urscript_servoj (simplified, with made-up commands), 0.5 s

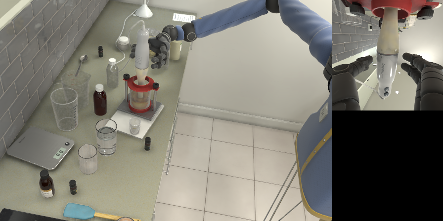R joints 89 71 -113 94 23 54 -3, 811 -358 1182, 25 97 2, -97 25 -1, 77, tips 0 -51 177, 15 49 178, -15 49 178. Torso joints 774. Base. Camera 559 892 2022, 8 -75 -66, -98 -18 8
servoj([1.5543, 1.2467, -1.9793, 1.6330, 0.4058, 0.9338, -0.0456])
rq_move(126)
set_thumb([0.000, -0.051, 0.177])
set_index([0.015, 0.049, 0.178])
set_middle([-0.015, 0.049, 0.178])
set_torso([0.774])
set_base([0.000, 0.000, 0.0000])

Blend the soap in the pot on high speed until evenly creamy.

servoj([1.5784, 1.2858, -1.9871, 1.7039, 0.3627, 0.8169, -0.0771])
rq_move(124)
set_thumb([0.000, -0.051, 0.176])
set_index([0.015, 0.051, 0.178])
set_base([0.000, 0.000, 0.0002])
